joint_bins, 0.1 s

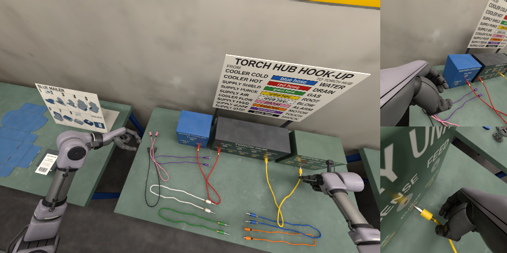R joints -19 55 81 49 -63 100, 300 -633 55, 18 46 -87, -18 -85 -49, 22, tips 15 28 125, 22 65 125, 5 66 126, -11 40 66, -27 38 59. L joints 0 42 122 77 -74 27, 422 243 279, -29 -63 -72, -95 27 14, 23, tips 15 -28 124, 22 -66 125, 5 -66 125, -11 -40 66, -27 -38 59. Torso joints 631. Base. Head 0 64. Camera 222 0 873, 44 0 -90, 0 -100 0

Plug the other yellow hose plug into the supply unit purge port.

129 129 127 129 128 127 58 128 128 128 128 128 128 128 128 128 128 128 128 128 128 128 128 128 128 128 128 128 61 128 128 128 128 128 128 128 128 128 128 128 128 128 128 128 128 128 128 128 128 128
